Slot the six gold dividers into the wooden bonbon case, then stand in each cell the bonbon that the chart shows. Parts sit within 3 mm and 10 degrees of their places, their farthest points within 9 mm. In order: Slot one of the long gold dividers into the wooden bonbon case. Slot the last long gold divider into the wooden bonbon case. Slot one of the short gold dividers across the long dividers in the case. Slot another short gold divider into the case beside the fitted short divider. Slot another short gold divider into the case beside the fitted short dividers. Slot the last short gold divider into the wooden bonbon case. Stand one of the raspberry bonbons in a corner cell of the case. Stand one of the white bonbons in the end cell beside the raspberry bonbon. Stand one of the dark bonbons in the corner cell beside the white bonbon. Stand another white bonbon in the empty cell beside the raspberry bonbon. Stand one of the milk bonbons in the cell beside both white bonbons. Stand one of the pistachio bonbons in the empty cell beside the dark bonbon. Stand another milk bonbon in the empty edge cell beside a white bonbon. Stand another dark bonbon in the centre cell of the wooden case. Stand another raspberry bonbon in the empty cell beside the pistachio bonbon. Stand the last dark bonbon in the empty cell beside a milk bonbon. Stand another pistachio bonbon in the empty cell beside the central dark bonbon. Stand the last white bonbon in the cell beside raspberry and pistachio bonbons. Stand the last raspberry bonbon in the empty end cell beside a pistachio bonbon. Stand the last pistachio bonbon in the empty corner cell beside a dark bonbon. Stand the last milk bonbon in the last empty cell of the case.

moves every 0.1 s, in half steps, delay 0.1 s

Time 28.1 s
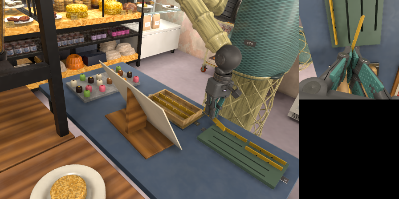C533 R572628433500600500408500461003e520512524

R454498549500538502500
R456500549500536500500
R454498549502538500500e476482549
R454500549502538500500
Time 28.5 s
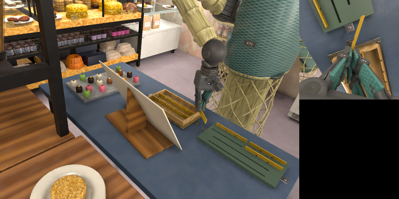C533 R562628444499600499401499488003e515507535

R454500549500536500500
R456500549500536500500e482484550
R456498549502538500500e482486550
R456500549502538500500e482488550
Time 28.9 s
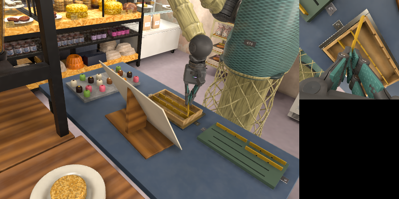C533 R552628455499600499401500516003e510504545

R454500549500536500500e484486550
R454498549500536500500e483486552
R454498549502538500500e486488551
R454502549502538502500e488490551
